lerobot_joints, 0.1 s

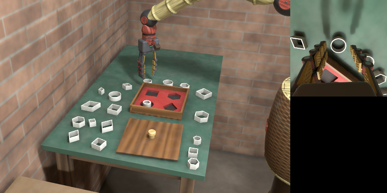R joints 14 59 16 49 0 56 23, 795 -196 867, 0 0 -100, -61 -79 1, 57. Torso joints 281. Base. Camera 269 1236 1601, 30 -81 -50, -93 -36 2
{"j1.pos": 14.4, "j2.pos": 58.6, "j3.pos": 16.1, "j4.pos": 49.3, "j5.pos": -0.2, "j6.pos": 55.7, "j7.pos": 23.2, "grip.pos": 43, "t1.pos": 280.8, "forward.pos": 0.0, "left.pos": 0.0, "turn_left.pos": 0.0}

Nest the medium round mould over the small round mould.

{"j1.pos": 14.4, "j2.pos": 59.0, "j3.pos": 16.2, "j4.pos": 49.2, "j5.pos": -0.2, "j6.pos": 55.3, "j7.pos": 23.2, "grip.pos": 43, "t1.pos": 280.8, "forward.pos": 0.0, "left.pos": 0.0, "turn_left.pos": 0.0}
